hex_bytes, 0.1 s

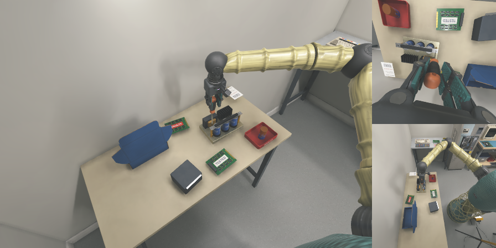R 75 650 657, -1 99 12, -93 3 -36, 31. Base. Camera 970, -7 77 63, 100 9 0

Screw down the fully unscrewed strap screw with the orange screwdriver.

800800800800800800FFF800800800
